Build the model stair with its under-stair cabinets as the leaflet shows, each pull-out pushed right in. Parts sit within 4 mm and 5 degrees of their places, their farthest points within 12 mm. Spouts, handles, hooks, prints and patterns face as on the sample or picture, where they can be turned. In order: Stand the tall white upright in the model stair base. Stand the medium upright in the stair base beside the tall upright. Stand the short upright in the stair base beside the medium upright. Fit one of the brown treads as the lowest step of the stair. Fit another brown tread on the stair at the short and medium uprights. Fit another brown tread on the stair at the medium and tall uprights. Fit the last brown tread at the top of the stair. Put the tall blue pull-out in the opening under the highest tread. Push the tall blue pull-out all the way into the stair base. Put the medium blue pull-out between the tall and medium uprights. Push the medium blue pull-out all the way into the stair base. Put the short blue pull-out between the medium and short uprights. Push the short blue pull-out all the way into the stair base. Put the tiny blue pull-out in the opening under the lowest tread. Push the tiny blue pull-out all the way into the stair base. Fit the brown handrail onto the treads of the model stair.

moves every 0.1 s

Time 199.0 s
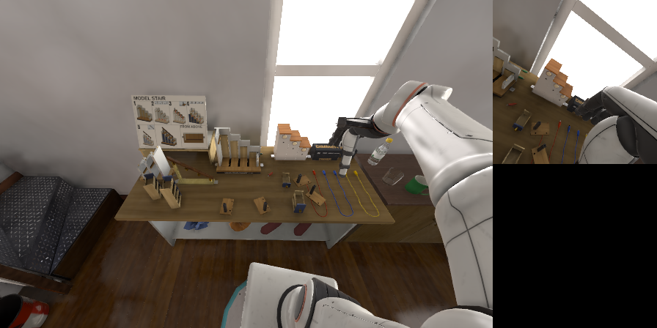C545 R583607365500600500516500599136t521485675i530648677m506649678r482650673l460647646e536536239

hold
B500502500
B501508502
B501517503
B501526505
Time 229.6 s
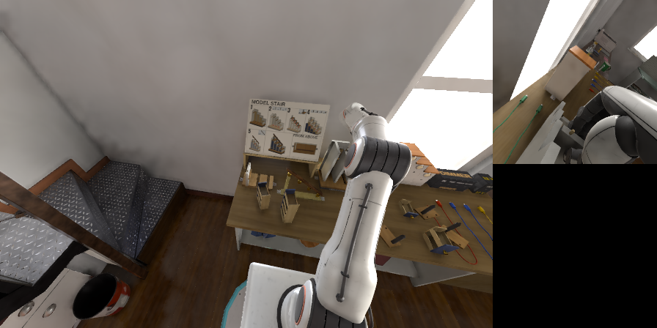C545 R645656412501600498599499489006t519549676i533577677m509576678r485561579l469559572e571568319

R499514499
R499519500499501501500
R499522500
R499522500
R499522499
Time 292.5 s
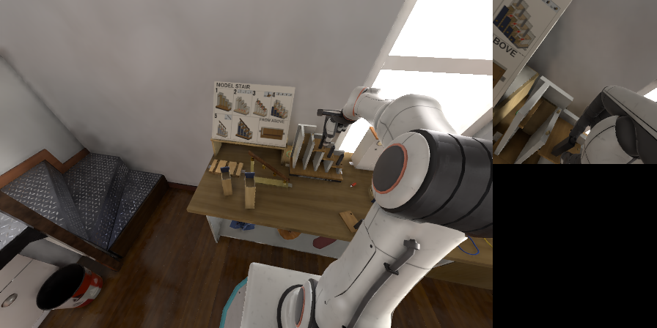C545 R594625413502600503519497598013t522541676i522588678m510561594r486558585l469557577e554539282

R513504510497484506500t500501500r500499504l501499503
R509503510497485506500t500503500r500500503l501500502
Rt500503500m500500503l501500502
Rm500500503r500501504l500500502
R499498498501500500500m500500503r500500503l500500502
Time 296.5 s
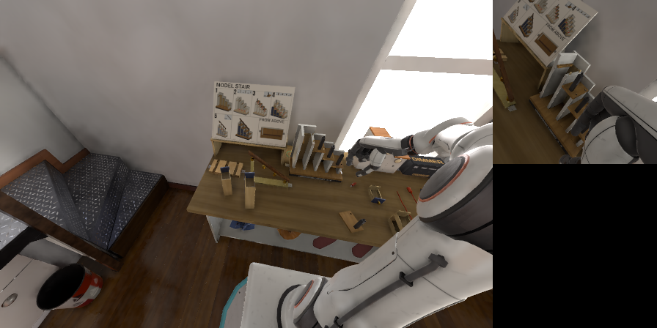C545 R613632369490600500475497597022t521536676i521597679m509562605r486557594l470555584e562538273

R505529444499502494500
R505527445499502494500
R506527444499501495500
R507527444499501496500
R507526447
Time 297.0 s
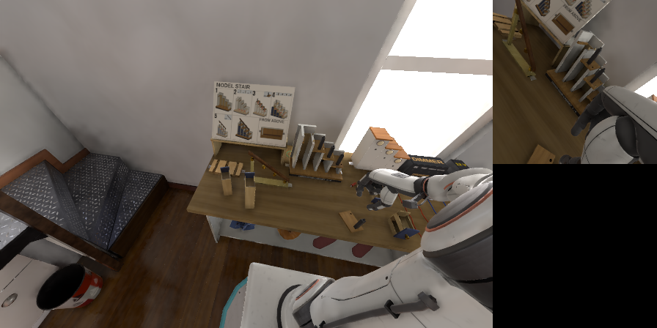C545 R618647340500600502478498598022t521536676i521597679m509562605r486557594l470555584e553535261

R505520460498500499500
R503513476
R502507489t500501500
hold
hold
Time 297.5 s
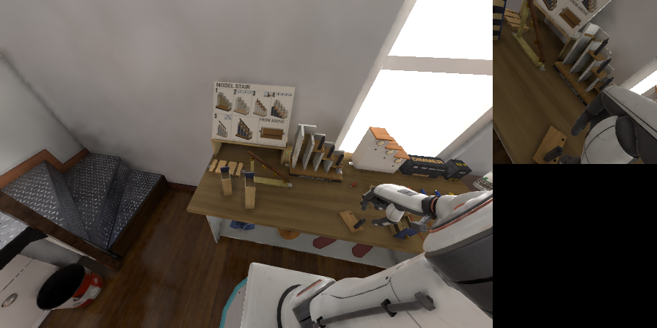C545 R619652330500600501478499598021t521537676i521597679m509562605r486557594l470555584e552535259

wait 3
R500500500
hold
hold
R498509500i500498500
R496519500t500503500i500495500
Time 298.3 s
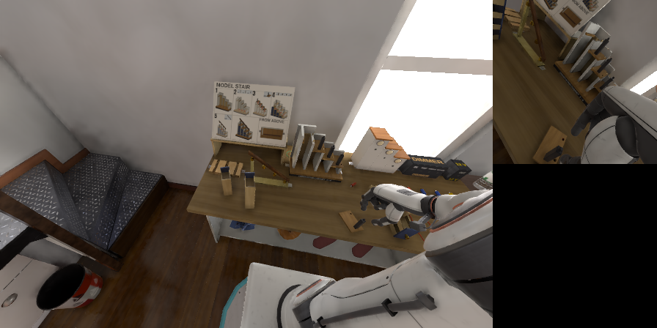C545 R619652331500600500478500598021t521537676i521597679m509562605r486557594l470555584e553535259

R497527500
R499529500t500503501i500495500
R500527500t500503501i500495500
R499520499t500503500i501495500
R499511499t500505500i501494500
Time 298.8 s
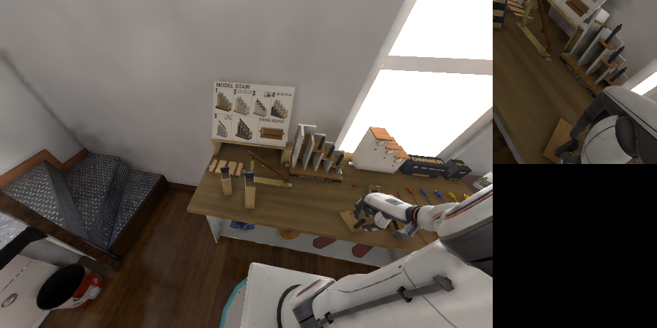C545 R618667330499600500478500598013t522542677i522590679m509562605r486557594l470555584e560536263

Rt500506500i501495500
R500499500i500495500
Rt500505500i500495500
Rt499506500i500495500
Rt499506500i500495500
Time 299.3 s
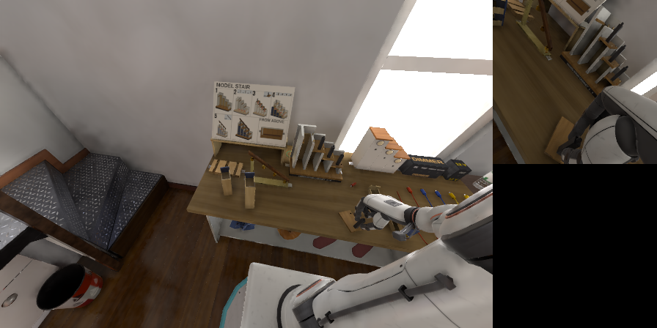C545 R618668330500600500478500598002t522549677i523582679m509562605r486557594l470555584e561536263

Rt500502499i500498499
Rt501508497i502491497m500500498r500500498l501501499
Rt502515495i503483494m500499495r500500496l501501496
Rt502521493i504479492r500500496
Rt502520493m500500495r500500496l501501496
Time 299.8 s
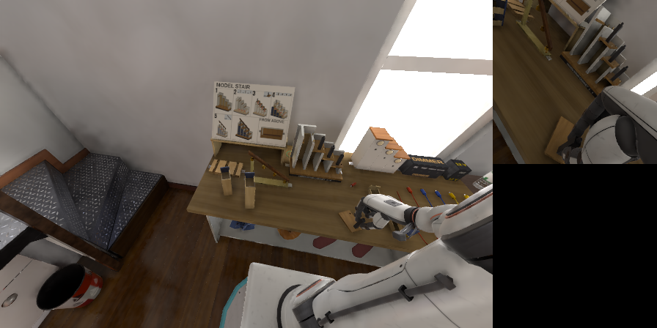C545 R618668330500600500478500598000t521550677i523580678m509561602r486557591l470556582e561536263

Rt502521493i503479492m500500495r500500496l501501496
R499498500r500500496
R499489503500501500500m500500496r500501496l500501497
R497478509500502500500t503520493m500500496r500501496l500501497
R494464520500503500500
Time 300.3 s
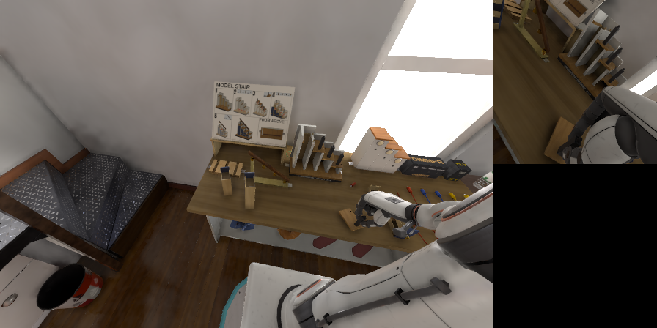C545 R618664332500600500480500598000t521551677i523580678m509562595r486558584l470558576e557536262

R491455530500503500500m500500496r499501496l500501497
R488450535500504500500
R486451536501504501500m500501497r499502498l500501498
R486452536501505501500
R486453536501505501500m500502498r500502499
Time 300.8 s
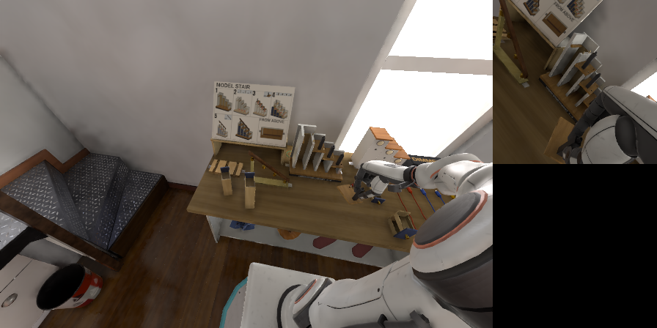C545 R611638351500600500487500599000t521551676i523580678m509563590r486559580l469559573e547534258

R485454537501505501500
R484454538502506501500
R482454539502506500500
R482456538501505500500
R481457539501505500500
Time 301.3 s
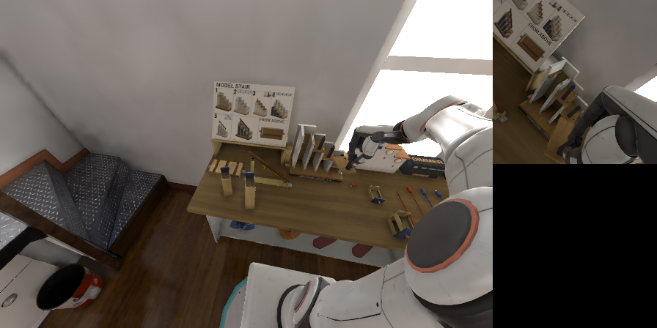C545 R603616370500600501496499600000t521551676i523580678m509564589r486560580l469559573e546534257

R480458540501506500500
R479460541501506499500
R477463543501505499500
R474469545500505499500
R473477544500505499500
